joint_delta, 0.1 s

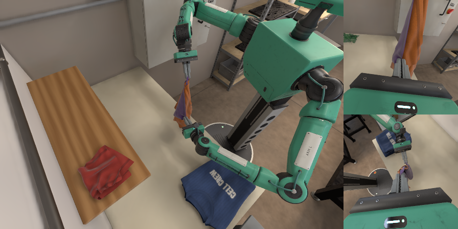R joints 96 54 -90 118 112 -59 -28, 506 -113 1212, 2 61 -79, 100 -3 0, 3. L joints 44 41 -69 98 131 -35 -82, 538 15 1005, 3 -97 -24, -100 -3 -1, 2. Torso joints 770. Base. Camera 818 473 1776, -22 -54 -81, -95 31 5

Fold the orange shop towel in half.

R500500500500500500500498 L500500500500500501500498 B500500500
